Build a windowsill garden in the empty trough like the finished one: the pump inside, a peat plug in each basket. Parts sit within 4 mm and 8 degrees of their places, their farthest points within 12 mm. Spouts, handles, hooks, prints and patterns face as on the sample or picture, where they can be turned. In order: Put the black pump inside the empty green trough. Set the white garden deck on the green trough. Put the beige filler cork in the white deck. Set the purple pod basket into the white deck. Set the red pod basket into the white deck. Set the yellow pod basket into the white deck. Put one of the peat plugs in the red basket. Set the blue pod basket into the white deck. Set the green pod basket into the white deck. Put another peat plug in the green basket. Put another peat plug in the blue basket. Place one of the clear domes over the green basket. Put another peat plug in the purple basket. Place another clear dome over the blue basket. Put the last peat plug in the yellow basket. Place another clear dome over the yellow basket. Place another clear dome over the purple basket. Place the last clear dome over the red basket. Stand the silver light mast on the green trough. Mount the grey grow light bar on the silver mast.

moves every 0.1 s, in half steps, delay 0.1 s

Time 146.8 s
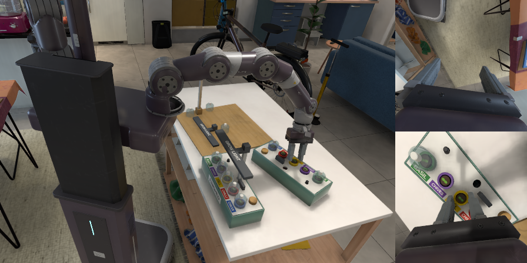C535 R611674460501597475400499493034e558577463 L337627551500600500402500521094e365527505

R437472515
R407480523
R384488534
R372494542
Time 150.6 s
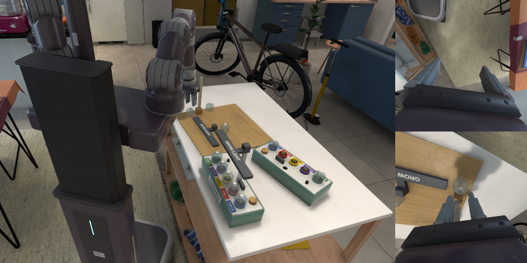C535 R504679566511599512422501563034e492565521 L336627551500600500402500521094e365527505

R500532496
R500528498
R500524498
R502516498
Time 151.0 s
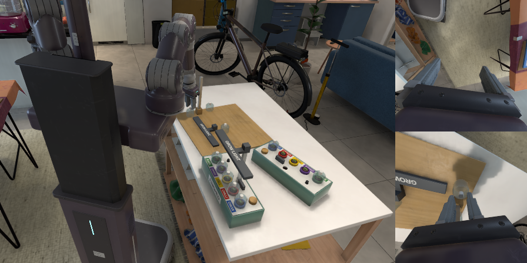C535 R504685565511599512422501563028e492570523 L336627551500600500402500521094e365527505

R502510498
hold
hold
hold
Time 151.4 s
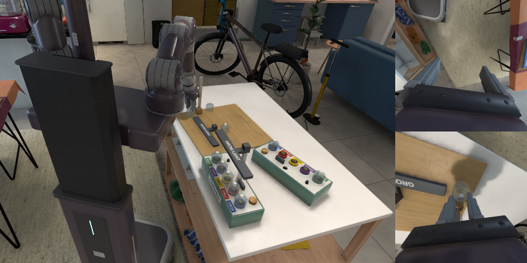C535 R504687566511599512422501563028e492571523 L336627551500600500402500521094e365527505

R500500498502500500482
hold
hold
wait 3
R502492496
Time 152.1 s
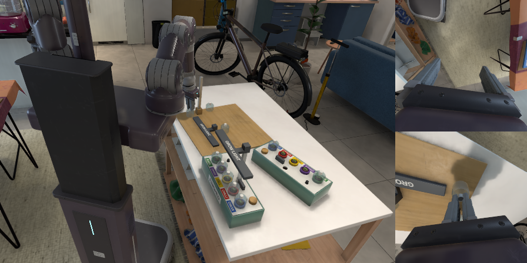C535 R504686566511598513422501563012e492571523 L336627551500600500402500521094e365527505

R500476496
R502448496
R504416494
R511392485
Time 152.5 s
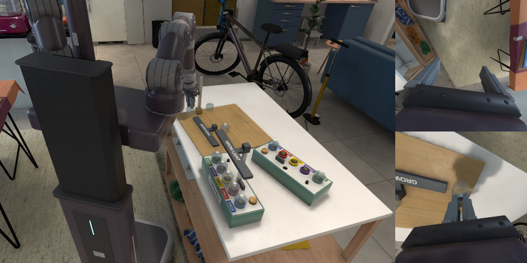C535 R504678565511598513422501563012e492561520 L336627551500600500402500521094e365527505

R518384471
R526386455
R539396438
R552414423
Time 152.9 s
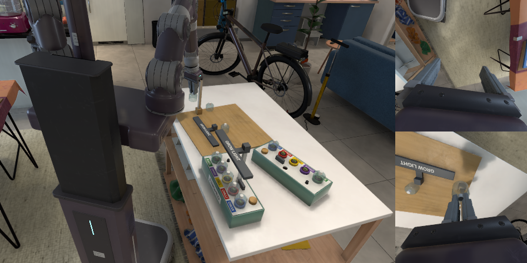C535 R508654558511598514422500563012e494540507 L336627551500600500402500521094e365527505

R563436411
R573456402
R577474398
R581488396
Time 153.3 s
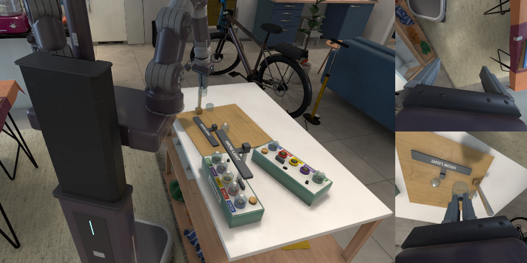C535 R521641540511598514422500563012e501528492 L336627551500600500402500521094e365527505

R585498398
R587502398
R591502399
R593502401
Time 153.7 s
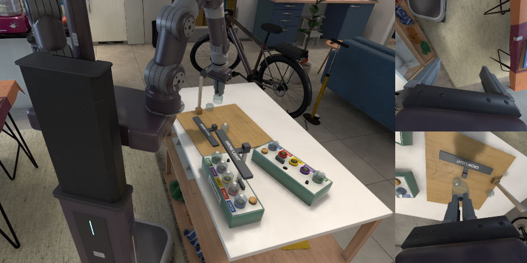C535 R539640519510598514422499563012e511525481 L337627551500600500402500521094e365528505

R595504403
R597504407
R597504409
R599502411
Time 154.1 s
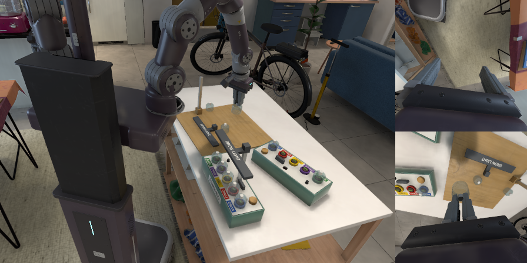C535 R559640500510598514422499563012e521527470 L337627551500600500402500521094e365528505

R601502413
R605504413
R606506417
R608512421
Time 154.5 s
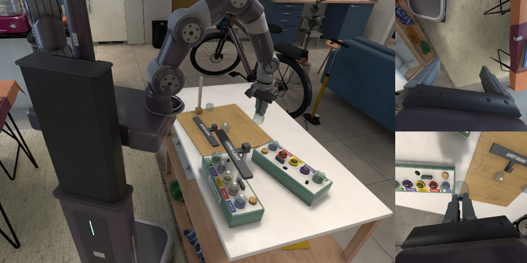C535 R580640482510599514422498563012e533532461 L337627551500600500402500521094e365528505

R608520425
R606534429
R599552435
R585572446
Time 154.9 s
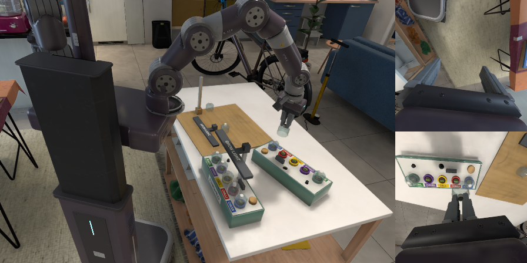C535 R605647466509599514422498563012e547546453 L337627551500600500402500521094e365528505

R558590463
R533588480
R514568491
R504540496
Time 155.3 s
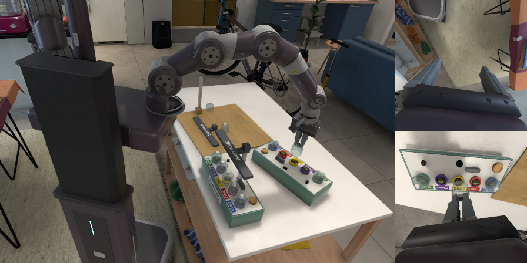C535 R613662461509599514422498563012e555562451 L337627551500600500402500521094e365528505

hold
hold
hold
R498502500
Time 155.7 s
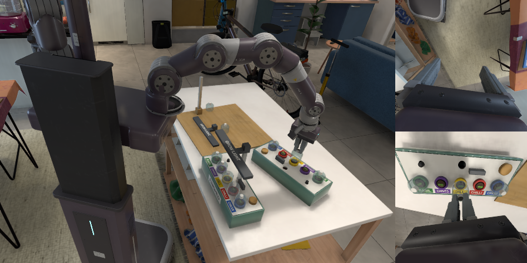C535 R613665461510599514422499563012e555564451 L337627551500600500402500521094e365528505

hold
hold
R496500500
hold
R496502500
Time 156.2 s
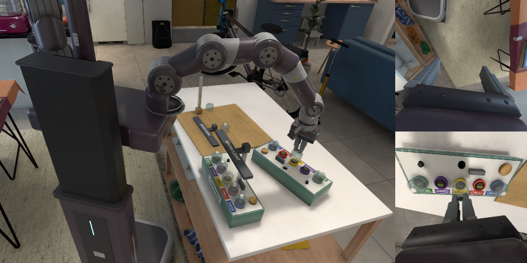C535 R613665461510599514422499563012e555563451 L337627551500600500402500521094e365527505

hold
hold
R498510500
R498522500
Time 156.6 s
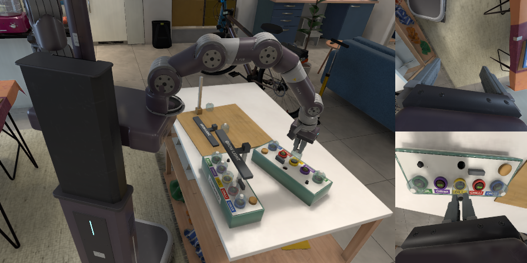C535 R613666461510599514422499563012e556564451 L337627551500600500402500521094e365527505

R498526500
R500524498
R500522498
R498516500
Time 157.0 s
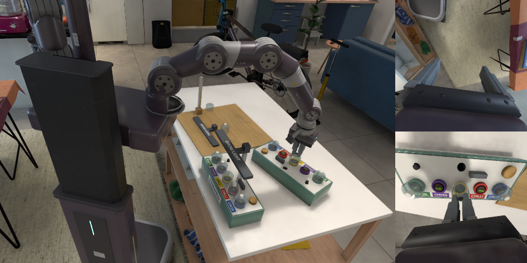C535 R613672461510599514422499563012e557568451 L337627551500600500402500521094e365528505

hold
R498502500
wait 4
R500500498
hold
R498500498
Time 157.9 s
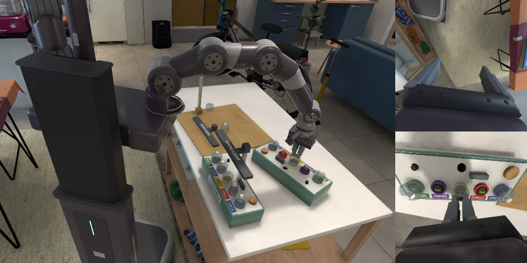C535 R613672461510599514422499563012e557569451 L337627551500600500402500521094e365527505

hold
hold
R498500500498500500517
hold
hold
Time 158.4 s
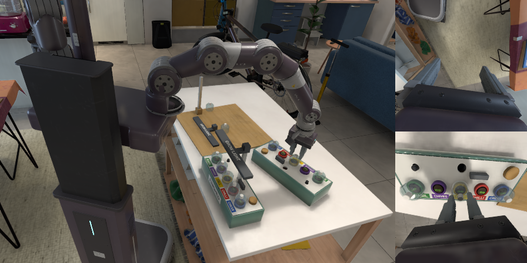C535 R613672461510599513422500563029e557568451 L337627551500600500402500521094e365527505

R498502498
R498500498
R498488498
R496474504
R483470523502496500500
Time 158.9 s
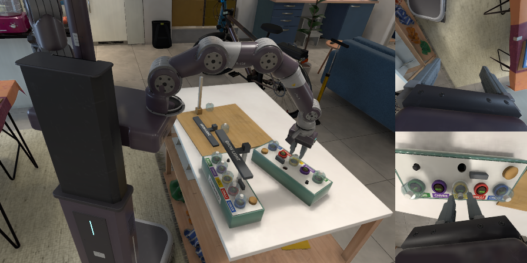C535 R613670461510599513422500563029e556566451 L337627551500600500402500521094e365527505

R468476546502494500500
R450482574500490500500
R435490593500486500500
R429494603500484500500
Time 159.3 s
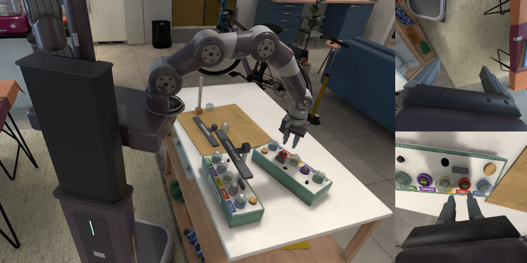C535 R603665476510599514418500557029e552558460 L337627551500600500402500521094e365527505

R427498604500482500500
R429500605500482502500
R429500603502480502500
R429502603502478500500
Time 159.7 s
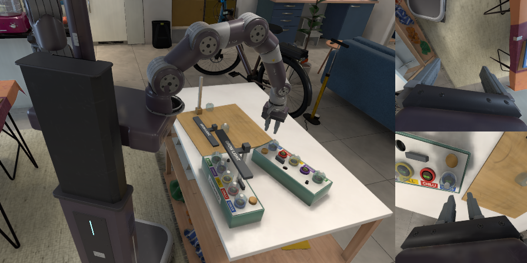C535 R588665498508599514411500546029e545554474 L337627551500600500402500521094e365527505

R429502605502478500500
R429502605500478502500
R429500605500478502500
R429500605502478500500
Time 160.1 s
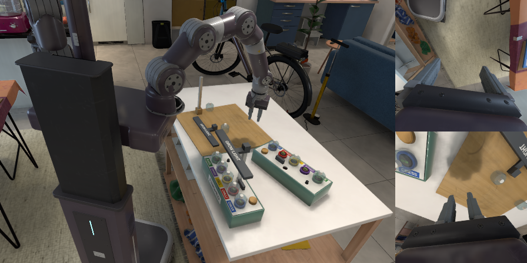C535 R573665520505599515405500531029e537553487 L337627551500600500402500521094e365527505

R429502605502478500500
R429502605502478500500
R429500605502478502500
R429500605502478502500
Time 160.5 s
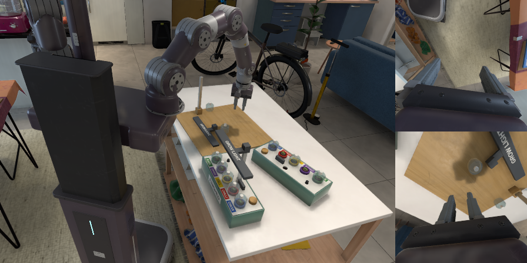C535 R557665545502599516401500514029e527555500 L337627551500600500402500521094e365527505

R429504605502478500500
R428506607502480500500
R429508605502482500500
R431514603502484500500
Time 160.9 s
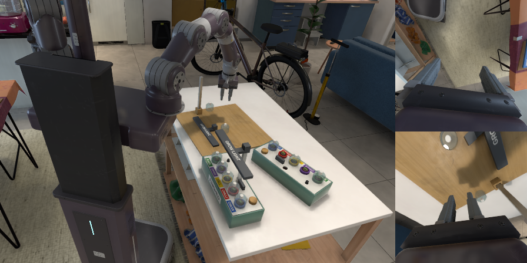C535 R543666565501599516400501501029e518562512 L337627551500600500402500521094e365527505

R433524599502484500500
R444540583502486502500
R459550560502490502500
R478550533502494500500
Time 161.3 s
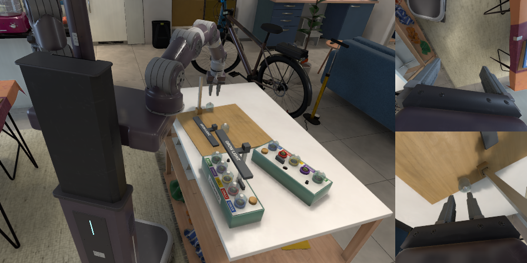C535 R531673582499599515400500491029e511577520 L336627551500600500402500521094e365527505

R493542512
R500526502
hold
hold
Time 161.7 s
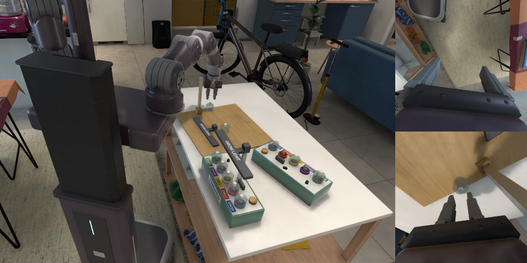C535 R530678584499599516400500490029e510583522 L337627551500600500402500521094e365527505

hold
hold
hold
R502502496
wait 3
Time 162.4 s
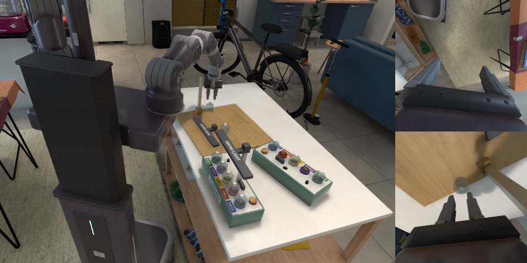C535 R531679584499599516400500490029e510583521 L337627551500600500402500521094e365527505

R500514498
R500528496502498500500
R500534496
R500528498
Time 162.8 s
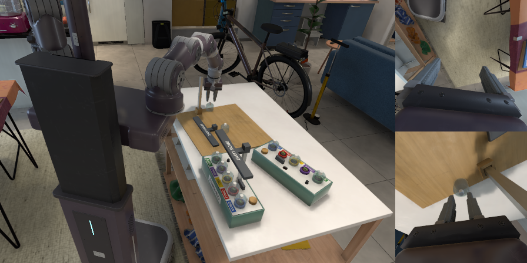C535 R531683584499599517401500489029e511586522 L337627551500600500402500521094e365527505

R500522498
R500516498
R500510498
hold
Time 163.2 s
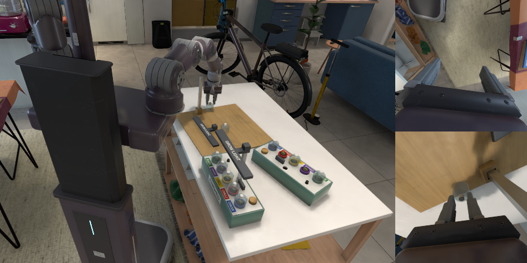C535 R530687583499599517401500490029e511590522 L337627551500600500402500521094e365527505

hold
hold
R500500498500500500482
hold
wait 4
